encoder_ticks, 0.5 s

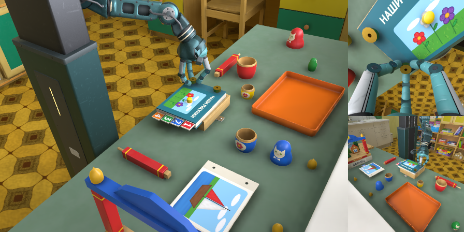R joints 53 -16 94 -17 -41 -153, 217 -219 74, 0 0 -100, -33 95 0, 23, tips 0 -20 152, 17 10 152, -17 10 151. Torso joints 837. Base. Camera -545 -761 670, 60 50 -63, 60 -80 -7
2653,1872,3114,1849,1579,308,23,0,-20,152,17,10,152,-17,10,151,837,0,0,2048

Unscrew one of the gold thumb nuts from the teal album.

2534,1956,3041,1589,1193,1011,31,0,-24,152,20,12,152,-20,12,151,837,0,0,2048
